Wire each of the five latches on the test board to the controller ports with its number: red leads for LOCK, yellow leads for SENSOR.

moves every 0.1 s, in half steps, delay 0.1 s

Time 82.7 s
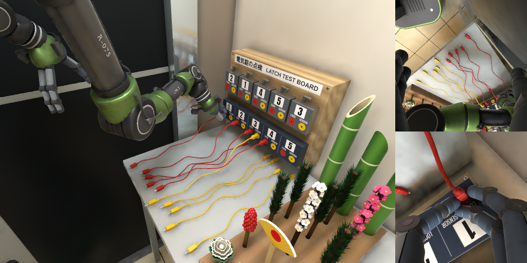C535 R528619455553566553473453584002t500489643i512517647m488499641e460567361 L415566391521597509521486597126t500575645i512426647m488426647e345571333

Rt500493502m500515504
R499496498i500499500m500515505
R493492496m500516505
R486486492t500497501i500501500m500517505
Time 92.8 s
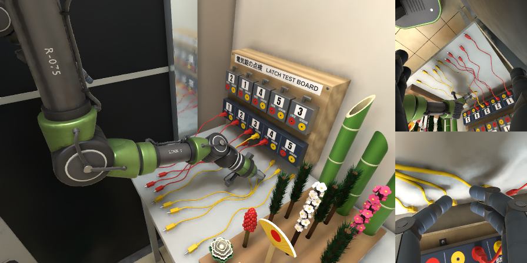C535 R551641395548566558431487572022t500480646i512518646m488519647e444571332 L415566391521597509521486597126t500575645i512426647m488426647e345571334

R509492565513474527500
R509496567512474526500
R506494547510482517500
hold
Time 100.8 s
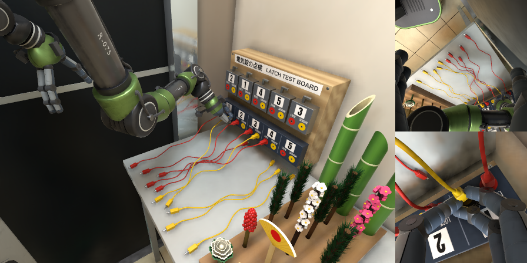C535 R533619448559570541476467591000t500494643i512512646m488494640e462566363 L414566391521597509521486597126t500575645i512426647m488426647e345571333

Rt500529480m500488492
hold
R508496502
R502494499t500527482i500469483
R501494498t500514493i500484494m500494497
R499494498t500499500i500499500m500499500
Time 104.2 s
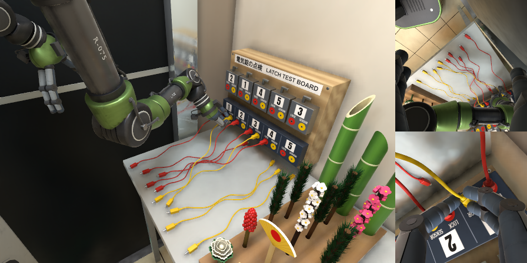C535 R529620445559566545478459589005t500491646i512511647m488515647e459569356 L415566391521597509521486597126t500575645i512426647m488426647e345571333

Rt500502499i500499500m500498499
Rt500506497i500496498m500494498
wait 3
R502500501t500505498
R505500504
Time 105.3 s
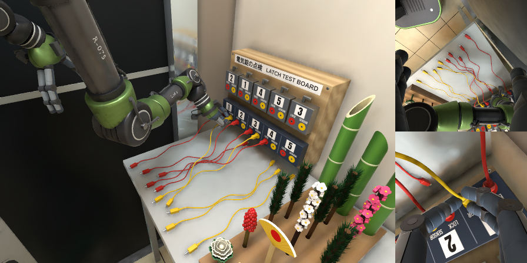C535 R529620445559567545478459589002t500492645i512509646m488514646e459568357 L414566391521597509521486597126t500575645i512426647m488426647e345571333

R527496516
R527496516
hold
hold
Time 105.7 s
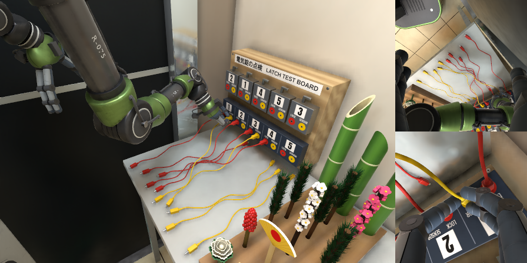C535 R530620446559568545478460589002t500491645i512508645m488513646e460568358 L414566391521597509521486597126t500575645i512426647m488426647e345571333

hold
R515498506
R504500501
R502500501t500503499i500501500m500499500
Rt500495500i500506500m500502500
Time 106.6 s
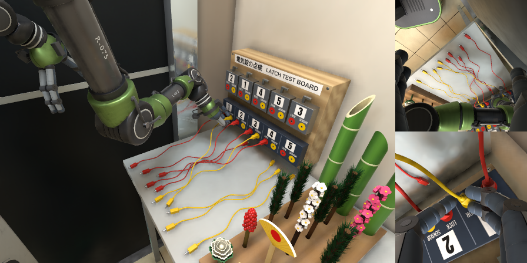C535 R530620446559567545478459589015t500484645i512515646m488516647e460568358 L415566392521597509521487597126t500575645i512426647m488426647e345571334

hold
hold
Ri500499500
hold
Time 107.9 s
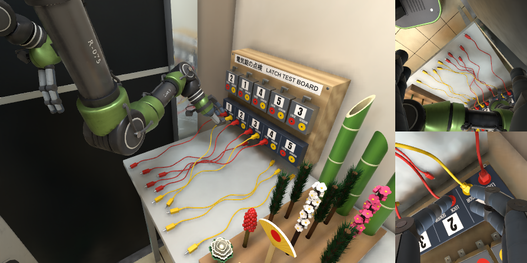C535 R523613439559566545477460589023t500479645i512519647m488519647e455570349 L415566391521597509521487597126t500575645i512426647m488426647e345571333

R532496361490488491500
R538500353488486491500
R539502349488486491500
R539502349488486491500
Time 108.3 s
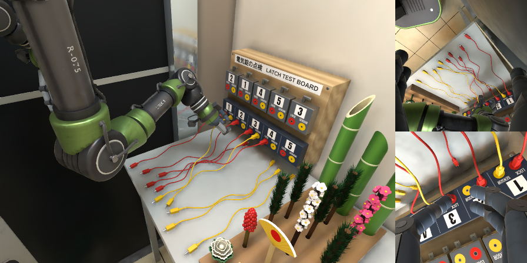C535 R528611417559567546469466589023t500479645i512519647m488519647e448571331 L415566391521597509521487597126t500575645i512426647m488426647e345571333

R539504351489486489500
R540508360489486489500
R544522392490490491500
R548542432491492494500
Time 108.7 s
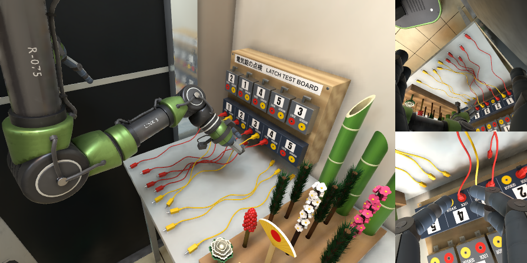C535 R536612388558567547458475587023t500479645i512519647m488519647e431568320 L415566391521597509521486597126t500575645i512426647m488426647e345571334

R554564484
R557582520
R559588541
R555586548
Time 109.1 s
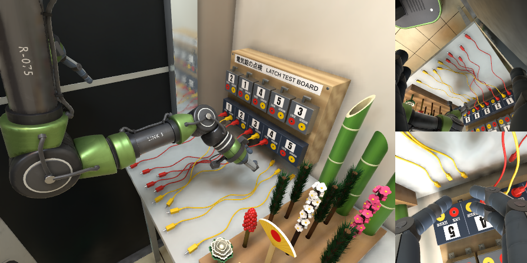C535 R544622385558567547455478587023t500479645i512519647m488519647e434569324 L415566391521597509521486597126t500575645i512426647m488426647e345571334

R549572549
R543556549
R539540548
R536528543
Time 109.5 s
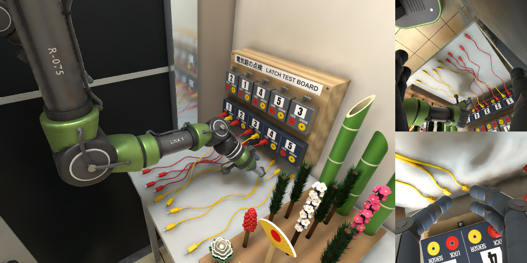C535 R554637395558567546455479587023t500479645i512519647m488519647e449571335 L415566391521597509521486597126t500575645i512426647m488426647e345571334

R524516527
R511506511
hold
hold
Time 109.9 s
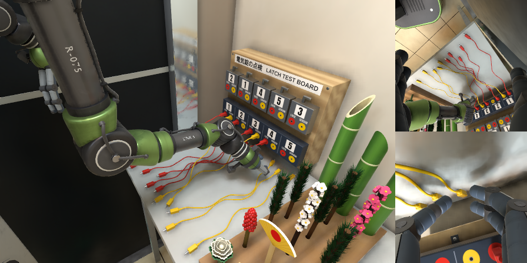C535 R559640400558567546455479587023t500479645i512519647m488519647e454571338 L415566391521597509521487597126t500575645i512426647m488426647e345571334

hold
hold
R515500483495496495500
R529502469491494489500
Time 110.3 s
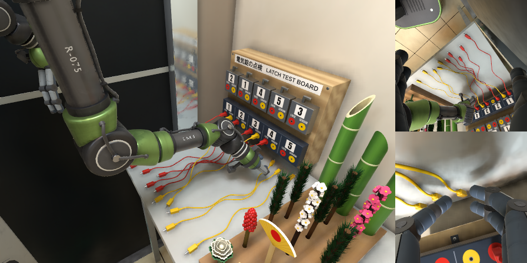C535 R559640399558567546455479587023t500479645i512519647m488519647e454571339 L415566391521597509521486597126t500575645i512426647m488426647e345571334

R537508462489492487500
R532514467491492489500
R520520479
R506522487
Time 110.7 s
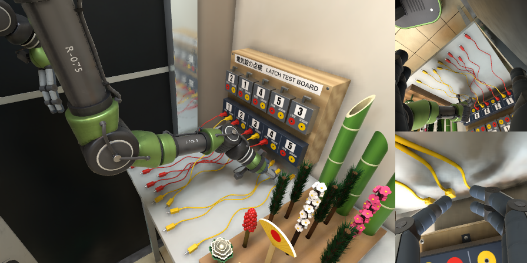C535 R564641394561565545451486586023t500479645i512519647m488519647e455571339 L415566391521597509521486597126t500575645i512426647m488426647e345571334

R490516491
R477506485
R461502477
R450502470
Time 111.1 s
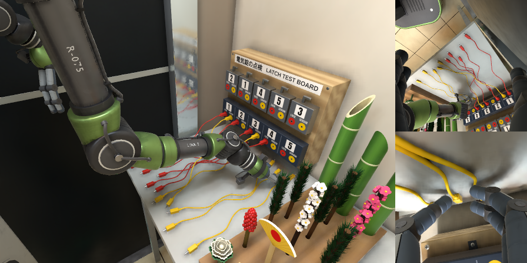C535 R565644393561565545450488585023t500479645i512519647m488519647e455571339 L415566391521597509521486597126t500575645i512426647m488426647e345571334

R443502466i500499499
R444502464
R452498470
R466490480
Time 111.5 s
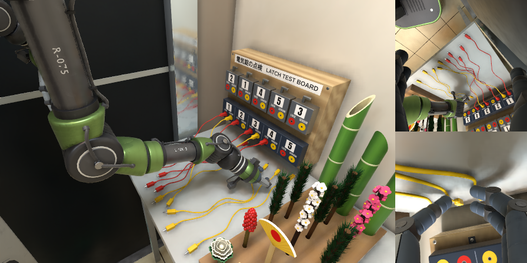C535 R556644387561565545450488586023t500479645i512519646m488519647e447571334 L415566391521597509521486597126t500575645i512426647m488426647e345571334

R488480499501500502500i500499500
R508472517507500506500
R525478536511500511500
R536486551516500517500
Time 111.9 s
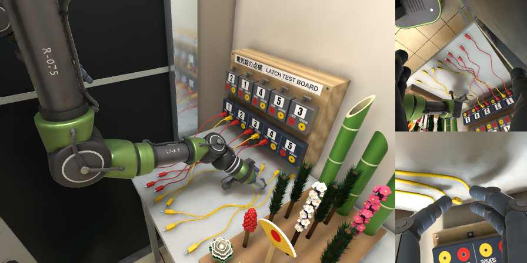C535 R553641386560566546450486585022t500479645i512519646m488519647e444571331 L415566391521597509521486597126t500575645i512426647m488426647e345571334

R541494561518498519500
R541496561518498519500
R528496541513498514500i500501500
hold
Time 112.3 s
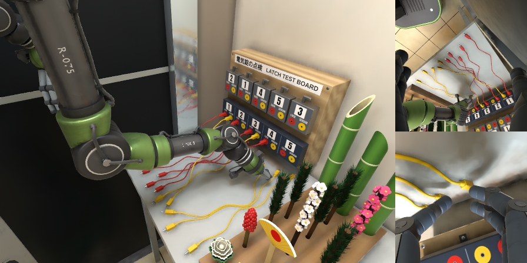C535 R559640396553567553452473583022t500479645i512519646m488519647e452571337 L415566391521597509521486597126t500575645i512426647m488426647e345571334

hold
hold
hold
hold
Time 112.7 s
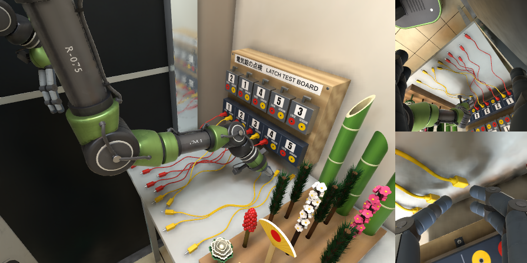C535 R561640399550567555452469582023t500479645i512519646m488519647e455571339 L415566391521597509521486597126t500575645i512426647m488426647e345571333

R502502501500476500500
R504504501500454500500
R504508501501450498500t500504499i500498500m500497499
R504512501501462498500t500503500i500497500m500497500
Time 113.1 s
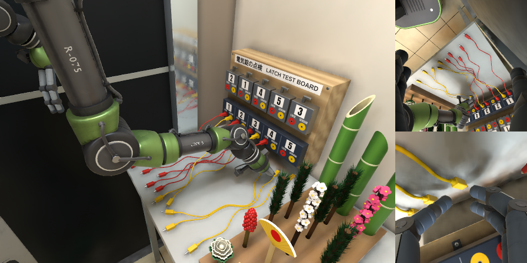C535 R561641400540567562440468573023t500480645i512519646m488519647e456571339 L415566391521597509521487597126t500575645i512426647m488426647e345571334

R500518500501478498500t500506498i500496499m500495499
R500518500500490500500t500515494i500489496m500488496
R498516499t500503501i500496501m500496501
Rt500500502m500498501
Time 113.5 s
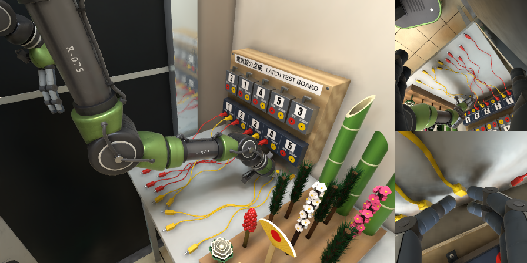C535 R562643400532567567430469565009t500487643i512514645m488513645e458571339 L415566391521597509521486597126t500575645i512426647m488426647e345571334

R499504498t500493503i500505502m500499502
R499502498m500496500
hold
Rm500495500
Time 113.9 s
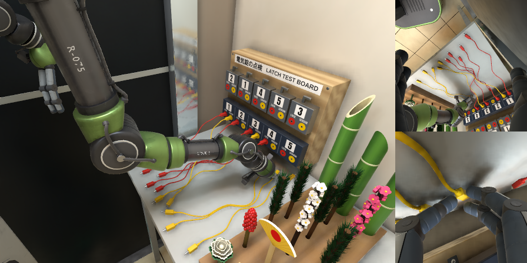C535 R562645400532567567430469564009t500486645i512516647m488509646e459571340 L415566391521597509521486597126t500575645i512426647m488426647e345571334

Rt500506498i500493498m500495498
Rt500520490i500482492m500485492
Rt500531481i500472487m500477486
Rt500525484i500474487
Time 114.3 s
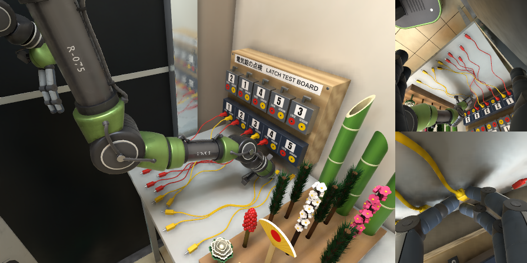C535 R562645400532567567430469565000t500491643i512513646m488502644e459571340 L415566391521597509521486597126t500575645i512426647m488426647e345571334

Rt500517491i500477490m500488494
Rt500511495i500481492m500494497
Rt500506498i500485494m500497499
hold
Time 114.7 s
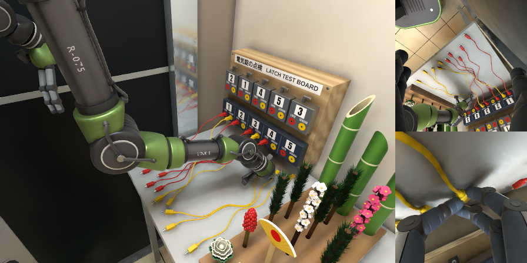C535 R562645400532567567430469565000t500493642i512513646m488498643e459571340 L415566391521597509521486597126t500575645i512426647m488426647e345571334

hold
R491488495500506500500
R484476489500514500500t500509496
R474466482500534500500
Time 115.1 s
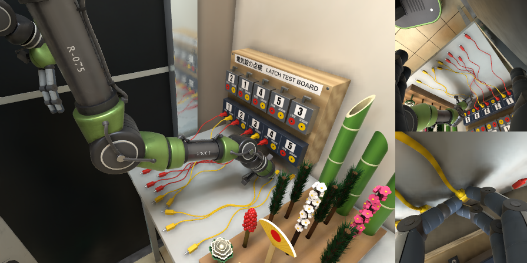C535 R561645400532567567431469565000t500493642i512513646m488499643e458571340 L415566391521597509521486597126t500575645i512426647m488426647e345571334

R465460476500554500500
R457458469501570498500
R454452465501574498500t500511496i500483493m500494497
R447442459501558498500t500514493i500480491m500491495
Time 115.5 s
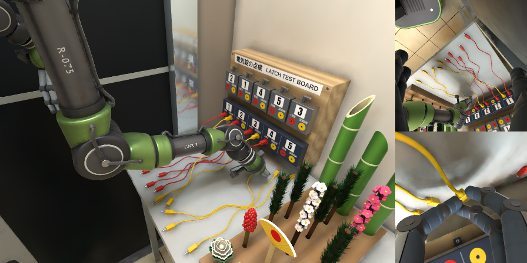C535 R556639396549567555452469582000t500493642i512513646m488499643e450571336 L415566391521597509521486597126t500575645i512426647m488426647e345571333

R442432455502538499500t500517491i500478490m500489494
R444420456t500520488i500475487m500486491
R452410462504506501500t500523486i500472485m500485490
R471410478511500507500t500525483i500470483m500483488
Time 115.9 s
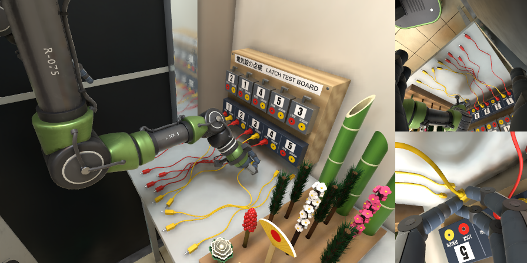C535 R547628388563566540476468592000t500494642i512513646m488497642e441570329 L415566391521597509521487597126t500575645i512426647m488426647e345571334

R489422493519500514500t500524484m500483489
R514456508523500515500t500524485i500469483
R530494519522500512500t500519489i500472485m500487492
R545524525t500514493i500476488m500492495
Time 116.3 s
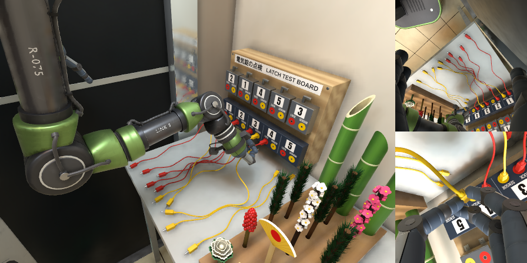C535 R544614386559566545479459589000t500495641i512513646m488496641e437570327 L415566391521597509521486597126t500575645i512426647m488426647e345571334

R546534527t500509497i500481491m500496498
R532526519t500506498i500483493m500498499
Rt500509496i500482492m500495498
R502502501t500508497i500484493m500496498
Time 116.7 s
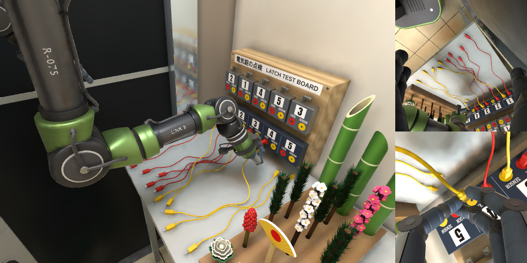C535 R552619391557566549480453586000t500493643i512513646m488498643e444571332 L415566391521597509521486597126t500575645i512426647m488426647e345571334

Rt500509497i500483493
R499498498
hold
Rt500510495m500495497
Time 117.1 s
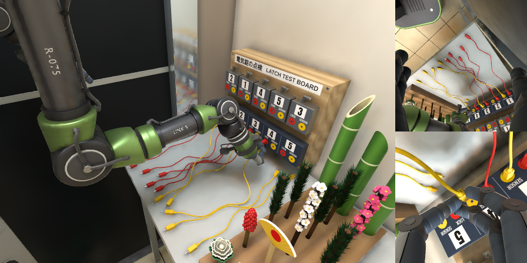C535 R552619391557566549480453586000t500492643i512513646m488498643e444571332 L415566391521597509521486597126t500575645i512426647m488426647e345571334

hold
R499500498
hold
hold
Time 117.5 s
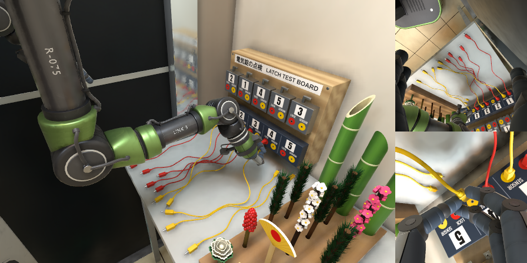C535 R552620391557566549480453586000t500493643i512513646m488498643e444571332 L415566391521597509521486597126t500575645i512426647m488426647e345571334

hold
R512496503500498500500
R523494508499496502500
R530494512
R527496514
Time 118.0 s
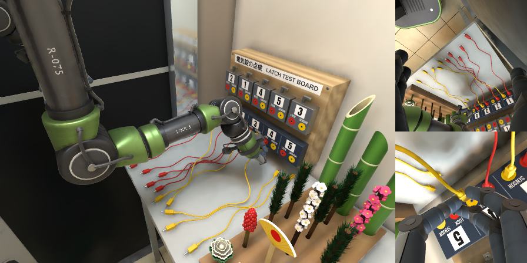C535 R555619392556566550479453586000t500493643i512513646m488498643e446571333 L415566391521597509521486597126t500575645i512426647m488426647e345571334

R522498512500498500500
R516498509
R511496505t500510496i500482492
R507496504
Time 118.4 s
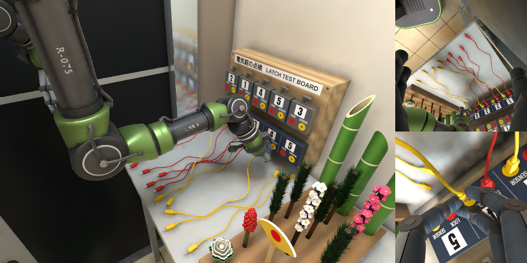C535 R559619394556566550478454586000t500493643i512513646m488498643e450571336 L415566391521597509521486597126t500575645i512426647m488426647e345571334

R505498504
R505498504
R511498505
R516500509
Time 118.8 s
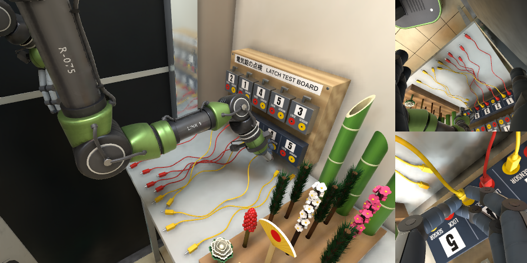C535 R560619395556566550478454586000t500492643i512513646m488498643e452571337 L415566391521597509521486597126t500575645i512426647m488426647e345571334

R525500515
R530500519t500514494i500480490m500492496
R527498516t500517491i500477488m500490494
Rt500521489i500475487m500487493
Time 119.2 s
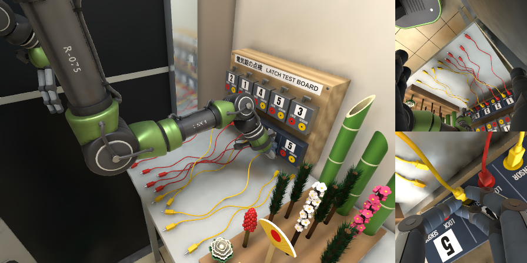C535 R564619398555566550478454586000t500492644i512512646m488496642e455571339 L415566391521597509521486597126t500575645i512426647m488426647e345571334

Rt500524486i500473485m500487492
Rt500527483i500470483m500485491
Rt500528482i500469482m500485490
Rm500486491
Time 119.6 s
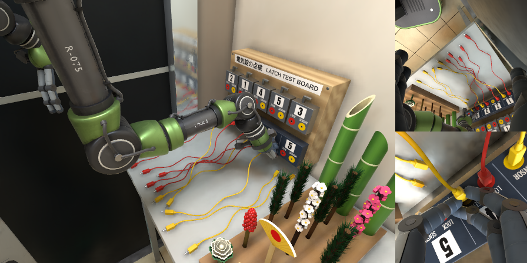C535 R564619398556566550478454586000t500493643i512512646m488494641e456571340 L414566391521597509521486597126t500575645i512426647m488426647e345571333

hold
hold
hold
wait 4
Rt500526484m500486491
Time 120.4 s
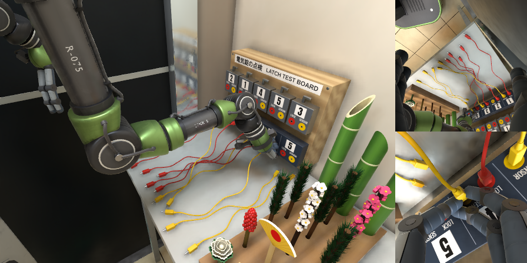C535 R564619398556566550478454586000t500493643i512512646m488493640e456571340 L414566391521597509521486597126t500575645i512426647m488426647e345571334

R506498502
R501496498
R497496495
R495496495
R497496497t500518490i500478489m500491494
R498496499t500504498i500494498m500498498
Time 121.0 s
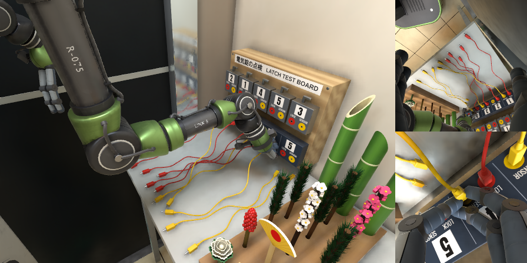C535 R564619398556566550478454586000t500494643i512512646m488493641e456571339 L415566391521597509521487597126t500575645i512426647m488426647e345571334

R498496501t500499500i500501500m500501500
Rt500498500i500502500m500502500
R499496502t500498500i500503500m500503500
Rt500495500i500505500m500508501
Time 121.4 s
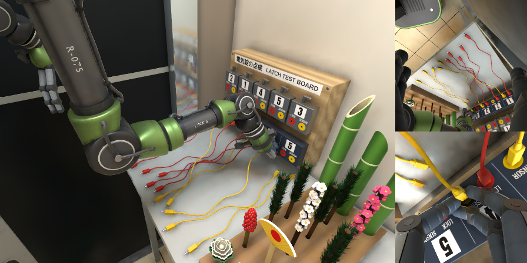C535 R564619398556566550478454586000t500491643i512514646m488494641e456571339 L415566391521597509521486597126t500575645i512426647m488426647e345571334

Rt500494501i500506500m500518504
R498498499t500493502i500503500m500521506
Rt500494502i500499500m500522507
R498498499t500497501m500523507
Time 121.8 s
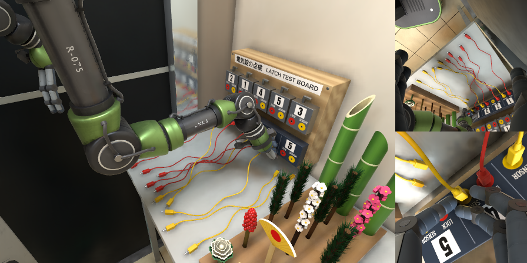C535 R564619398556566550478454586008t500485644i512520646m488501640e456571339 L415566391521597509521486597126t500575645i512426647m488426647e345571334

R492498498497502497500t500498501m500523507
R485500496493502494500m500524507
R477502494491502494500m500522506
R477504492491502494500m500518505
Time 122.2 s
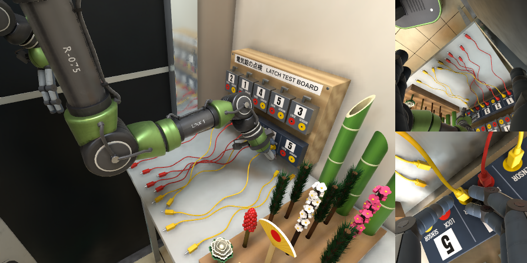C535 R562619397557566548478455587018t500482645i512518646m488515645e454571338 L415566391521597509521486597126t500575645i512426647m488426647e345571334

R483502493
Rm500501501
Rm500489498
Rm500487497
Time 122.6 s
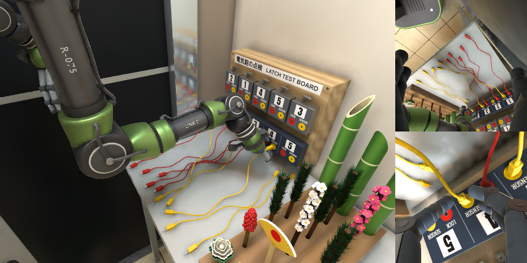C535 R559620396559567545478459589026t500481646i512518646m488531649e452571337 L415566391521597509521487597126t500575645i512426647m488426647e345571334

Rm500490498
Rm500495499
R497498495
Rt500505500i500496501m500494500
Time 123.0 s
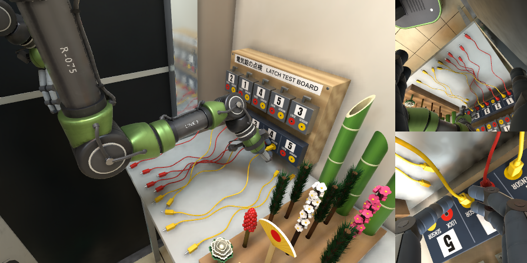C535 R559620396559567545478459589020t500481646i512518646m488519647e452571337 L415566391521597509521486597126t500575645i512426647m488426647e345571334

R497500495
Rt500505500i500495500m500494500
R499502498t500505500i500494500m500494500
Rt500505500i500494500m500499500
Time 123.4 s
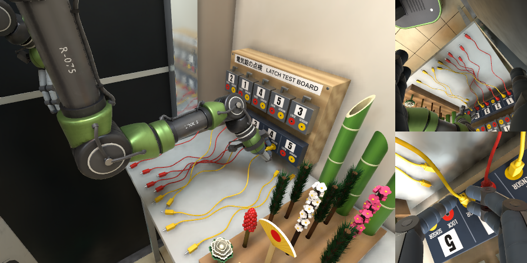C535 R559620396559566545478459589010t500486646i512513647m488514647e451571337 L415566391521597509521486597126t500575645i512426647m488426647e345571334

Rt500505500i500494500m500499499
Rt500501500i500494500
Rt500505497i500496498m500492497
Rt500505497m500491497
